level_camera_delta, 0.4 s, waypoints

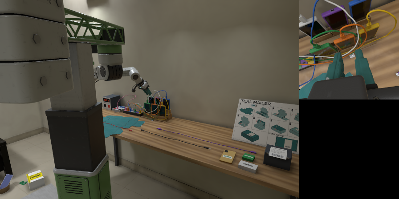R -18 362 1651, 47 77 44, 67 1 -74, 23. Base. Camera 626, -1 25 97, 100 3 0

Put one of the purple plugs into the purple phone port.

R500500500 B470430449
